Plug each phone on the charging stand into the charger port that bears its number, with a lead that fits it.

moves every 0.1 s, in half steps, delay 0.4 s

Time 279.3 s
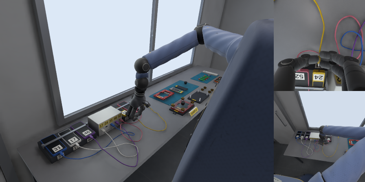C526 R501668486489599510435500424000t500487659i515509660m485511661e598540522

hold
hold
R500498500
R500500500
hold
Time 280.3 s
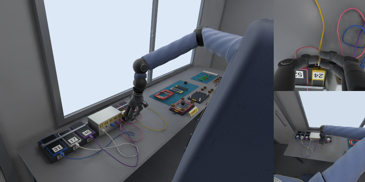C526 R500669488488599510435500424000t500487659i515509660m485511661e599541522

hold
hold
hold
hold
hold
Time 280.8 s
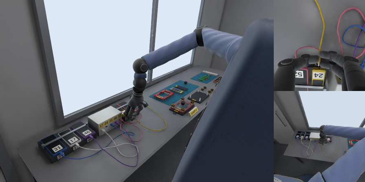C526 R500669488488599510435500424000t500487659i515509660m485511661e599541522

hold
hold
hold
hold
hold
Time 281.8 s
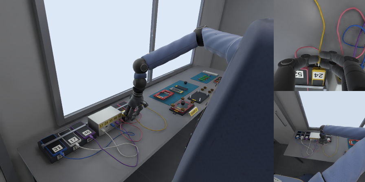C526 R500669488488599510435500424000t500487659i515509660m485511661e599541522

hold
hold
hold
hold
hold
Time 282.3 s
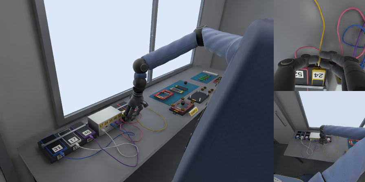C526 R500669488488599510435500424000t500487659i515509660m485511661e599541522

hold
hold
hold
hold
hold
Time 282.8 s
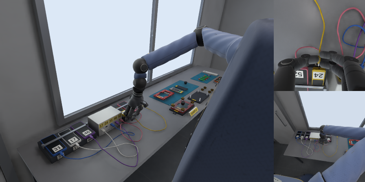C526 R500669488488599510435500424000t500487659i515509660m485511661e599541522

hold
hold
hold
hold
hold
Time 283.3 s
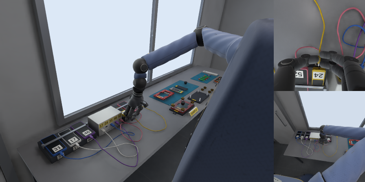C526 R500669488488599510435500424000t500487659i515509660m485511661e599541522

R494498500501500498500
R487498502
R486498504
R490500503
R494500504
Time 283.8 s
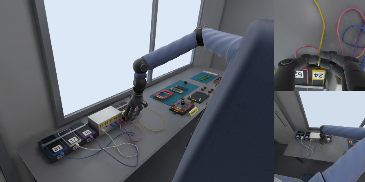C526 R500669488488599510435500424000t500487659i515509660m485511661e598541522

R494498504
R492498504
R492498504
hold
R498496499
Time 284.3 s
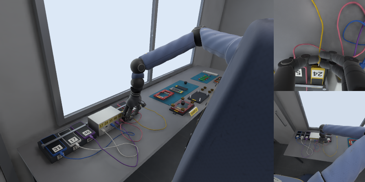C526 R497669490489599510435500424000t500487659i515509660m485511661e596541522

hold
hold
hold
hold
hold
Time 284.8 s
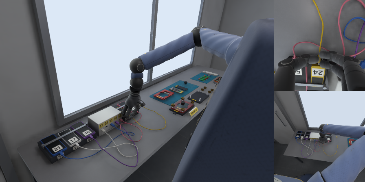C526 R496669491489599510435500424000t500487659i515508659m485512661e595541522

hold
hold
hold
hold
hold
hold
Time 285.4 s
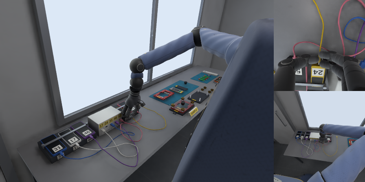C526 R496669491488599510435500424000t500488659i515507659m485512661e595541522

hold
hold
hold
hold
hold
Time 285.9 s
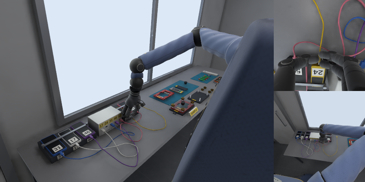C526 R496669491488599510435500424000t500488659i515507659m485512661e595541522

hold
hold
R499494497497500497500
R499492497494500494500t500505497i500497499m500493497
R498494499496500494500t500506496m500493496
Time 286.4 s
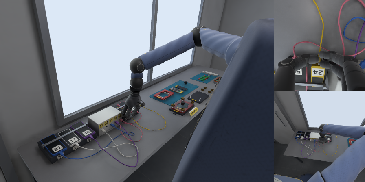C526 R496669491488599510435500424000t500488659i515507659m485512661e595541522

R496496501m500492496
R496496501t500506497i500498499m500491495
R496496501
R497498501m500490494
R495498502
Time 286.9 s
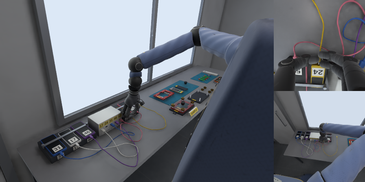C526 R496669491492599507435500424000t500488658i515505658m485512662e593540522

hold
hold
hold
Rt500502499m500494497
Rt500500501i500499500m500499500
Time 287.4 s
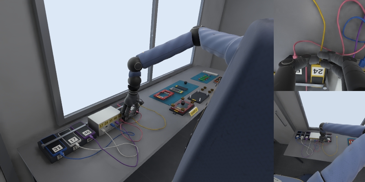C526 R495669492492599507435500424000t500489657i515504658m485513662e593540522

Rt500498500i500502500m500502500
Rt500497500i500503500m500503500
Rt500496500i500505501m500505500
Rt500495500i500511501m500505499
Ri500513503m500503499
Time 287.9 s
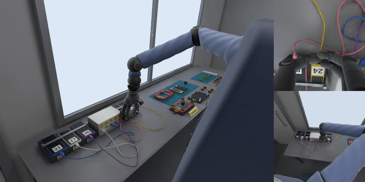C526 R495669492492599507435500424000t500489658i515504658m485513662e593540522

Rt500497501i500513503m500501498
Ri500510503m500500498
Ri500507502
Ri500499500
Ri500496500
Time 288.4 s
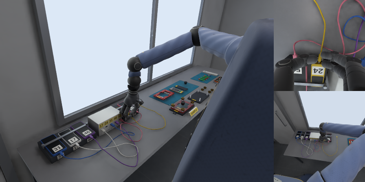C526 R495669492492599507435500424011t500483658i515516659m485517661e593540522

R505498493499500502500
R514500486500502506500i500497500e525502502
R518500479501504509500
R517496476500502506500m500499501
R512496483499502504500
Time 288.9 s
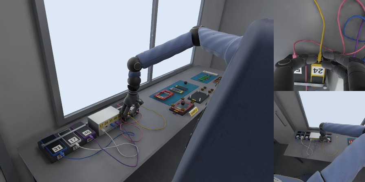C526 R495669491491599507435500424013t500482659i515518660m485517659e594541522

R503498491
hold
hold
hold
R496500494502500501500
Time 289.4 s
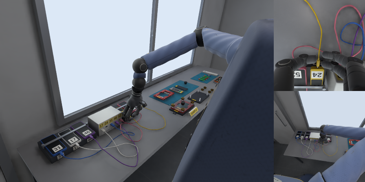C526 R498669487486599507434496425012t500482659i515517660m485516660e599541522

R492502493502498501500
R490500499
R490496505
R489494507
R488494509
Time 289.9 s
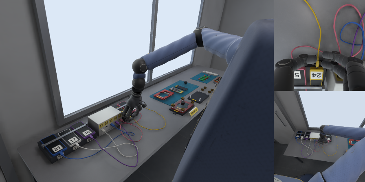C526 R497670487486599508434497425012t500482659i515517660m485516660e598542522

R486494510
R483494511
R481496510
R481496512
hold
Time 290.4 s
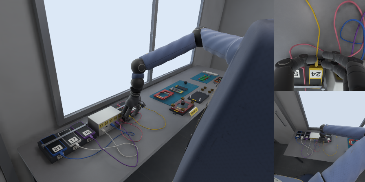C526 R495670489486599507434497425012t500482659i515517660m485516660e596542522

R483494511501500503500
R490494505
R498494499
R506492494500498500500
R515486488499498497500
